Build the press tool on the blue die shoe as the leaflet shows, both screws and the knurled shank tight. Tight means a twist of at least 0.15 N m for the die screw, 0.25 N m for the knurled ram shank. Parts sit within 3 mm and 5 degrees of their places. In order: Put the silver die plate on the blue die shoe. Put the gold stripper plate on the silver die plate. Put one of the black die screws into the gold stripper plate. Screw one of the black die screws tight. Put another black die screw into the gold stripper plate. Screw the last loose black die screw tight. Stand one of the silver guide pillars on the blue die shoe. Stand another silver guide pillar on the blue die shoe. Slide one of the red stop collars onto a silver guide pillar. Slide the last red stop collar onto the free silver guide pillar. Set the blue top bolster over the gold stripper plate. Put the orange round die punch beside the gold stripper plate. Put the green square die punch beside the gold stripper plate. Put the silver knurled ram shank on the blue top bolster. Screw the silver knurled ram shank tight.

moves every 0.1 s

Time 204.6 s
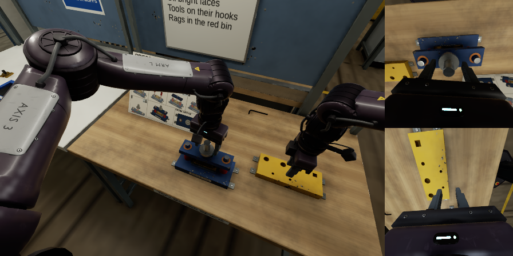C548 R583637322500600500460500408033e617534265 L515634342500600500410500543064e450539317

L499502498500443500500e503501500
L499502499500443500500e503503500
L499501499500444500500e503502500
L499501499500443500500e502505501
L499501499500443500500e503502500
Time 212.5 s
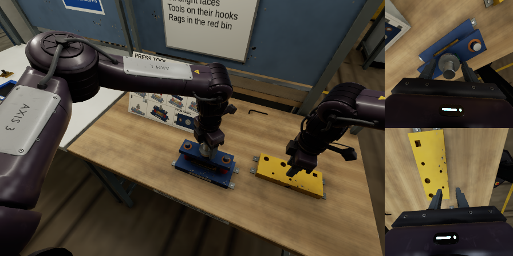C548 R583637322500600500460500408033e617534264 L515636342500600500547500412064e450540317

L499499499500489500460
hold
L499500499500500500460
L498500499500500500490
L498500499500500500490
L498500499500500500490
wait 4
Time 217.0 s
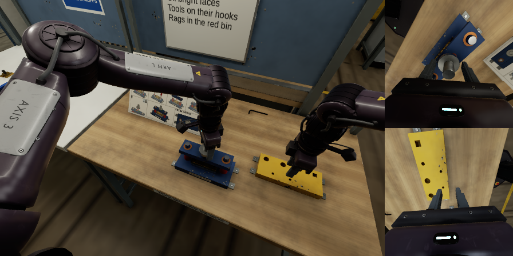C548 R583637322500600500460500408033e617534265 L515636342500600500467500595064e451537316

L499499499500444500500
L498500499500444500500
L498500499500444500500e502506501
L499499499500444500500e504500500
L500499498500444500500e504501500
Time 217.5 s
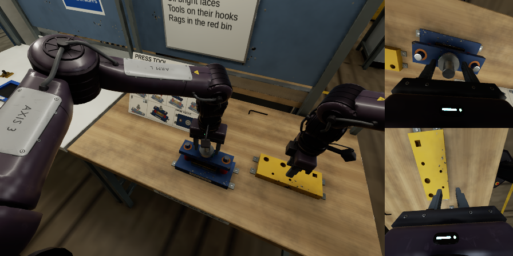C548 R583637322500600500460500408033e617534265 L515637342500600500401500516064e450542317

L499500498500444500500e504498499
L499499499500445500500
L498499499500444500500e503500500
L498499499500444500500e503499500
L499499499500444500500e503500500
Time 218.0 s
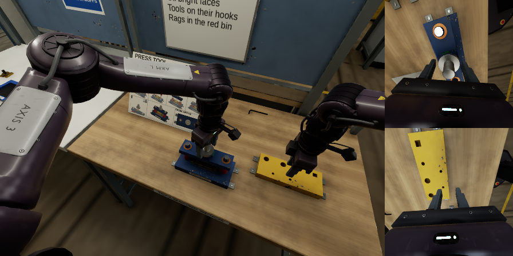C548 R583637322500600500460500408033e617534264 L515636342500600500438500422064e450541317

L499500499500444500500e503501500
L499499499500444500500e503501500
L499499499500444500500e502500500
L498499499500444500500e502502500
L498499499500448500460e502500500
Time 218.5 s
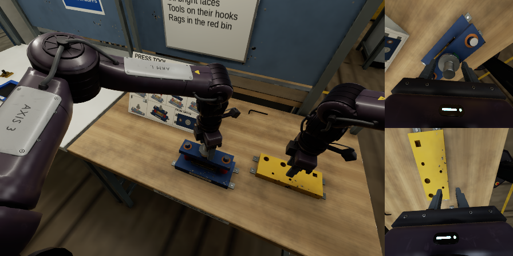C548 R583637322500600500460500408033e617534265 L515636342500600500529500404064e450541317

L498500499500467500460
L499499499500488500460
hold
L499499499500501499460
L499500499500501499490
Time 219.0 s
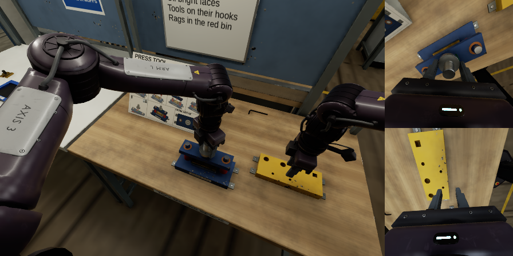C548 R583637322500600500460500408033e617534265 L515636342500600500555500417052e450541317

L499500499500500500490
L499500499500500500490
hold
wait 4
L499500499500523500504
L499500499500546500500e508487497
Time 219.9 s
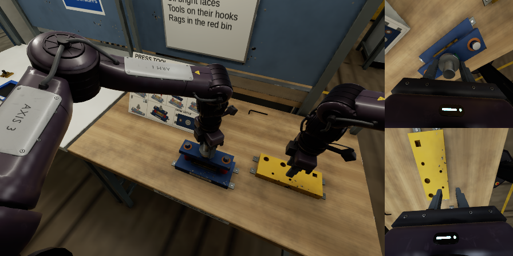C548 R583637322500600500460500408033e617534265 L515636342500600500543500410052e450540317

L499500499500554500500
L499500499500554500500
L499500499500554500500
L499500499500555500500e510486496
L499500499500554500500
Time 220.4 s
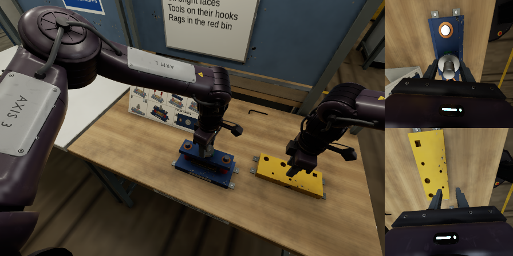C548 R583637322500600500460500408033e617534265 L515636342500600500444500417052e454532315

L499500499500554500500
L499500499500554500500e506494497
L499500499500554500500e504499499
L499500499500554500500e503501500
L499500499500554500500e502501500
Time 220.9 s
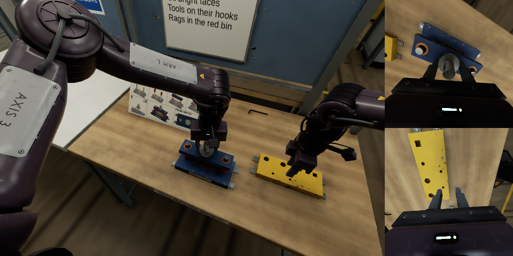C548 R583637322500600500460500408033e617534265 L515636342500600500401500515052e456528314

L499500499500554500500e501503501
L499500499500554500500e500503501
L499500499500555500500e501501500
L499500499500555499500e502501500
L499500499500554499500e502501500
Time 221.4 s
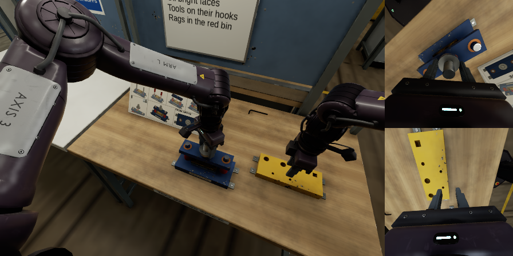C548 R583637322500600500460500408033e617534265 L515636342500600500463500593052e456528314

L499500499500554500500e502501500
L499500499500554500500e501503501
L499500499500554500500e500504501
L499500499500554500500e501504501
L498500499500551500500e502501500
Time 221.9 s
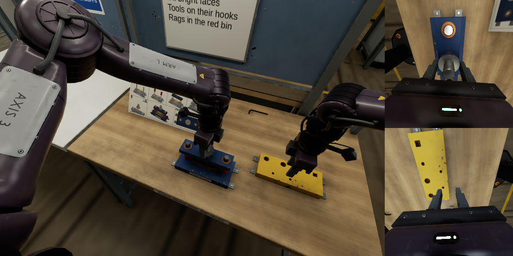C548 R583637322500600500460500408033e617534265 L515636342500600500558500581053e456528314

L498500499500534500504
L498499499500514500504
hold
hold
hold
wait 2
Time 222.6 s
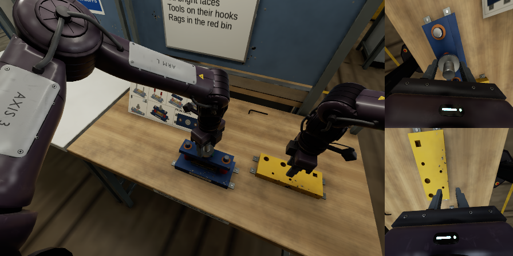C549 R583637322500600500460500408033e617534264 L515636342500600500574500568053e456527313

L499499498500500500514
hold
hold
hold
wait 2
L496485500
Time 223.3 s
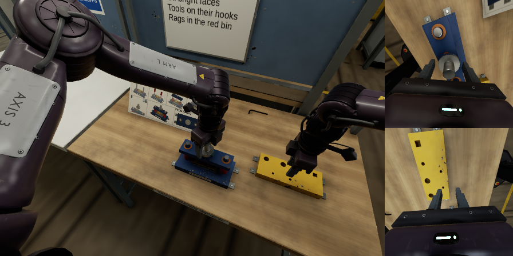C548 R583637322500600500460500408033e617534264 L515636342500600500574500568067e456527313

L492470501
L480464504
L466466507
L455474512
L451485513
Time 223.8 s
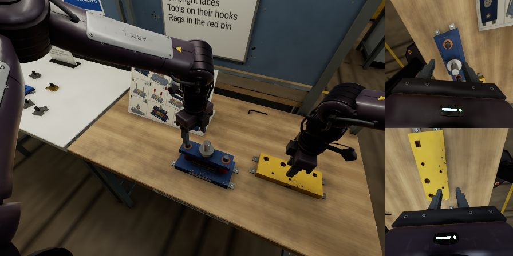C548 R583637322500600500460500408033e617534265 L502620346500600500574500568067e443517310

L459492511
L470495507
L484497503
hold
hold
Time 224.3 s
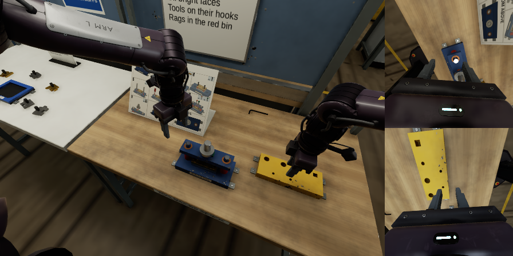C548 R583637322500600500460500408033e617534264 L489617350500600500574500568067e434515307

hold
hold
hold
hold
hold
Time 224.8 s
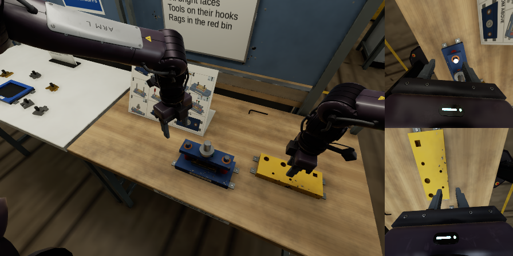C548 R583637322500600500460500408033e617534264 L489618350500600500573500568067e434515307

hold
hold
hold
hold
hold
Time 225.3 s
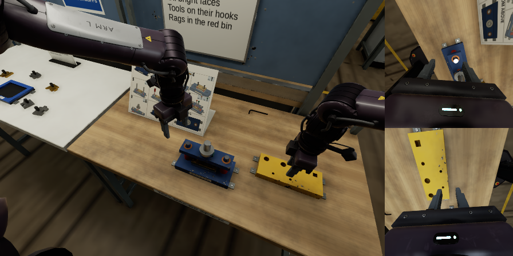C548 R583637322500600500460500408033e617534264 L489618350500600500573500568067e434515307

done
